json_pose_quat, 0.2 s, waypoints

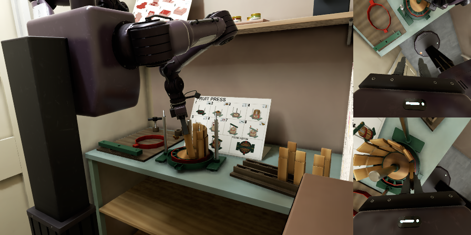R 452 -74 177, 11 -15 -98, -81 -59 0, 8. L 333 140 479, 0 0 -100, -63 -78 0, 34. Base. Camera -444 -628 495, 81 54 -23, 54 -84 -5
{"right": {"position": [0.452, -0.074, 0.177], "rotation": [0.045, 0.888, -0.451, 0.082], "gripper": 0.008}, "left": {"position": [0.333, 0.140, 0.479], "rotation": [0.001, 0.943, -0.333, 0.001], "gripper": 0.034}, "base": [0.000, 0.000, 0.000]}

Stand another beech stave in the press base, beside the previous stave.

{"right": {"position": [0.453, -0.076, 0.178], "rotation": [0.042, 0.887, -0.452, 0.083], "gripper": 0.000}, "left": {"position": [0.332, 0.137, 0.479], "rotation": [0.001, 0.943, -0.333, 0.005]}}
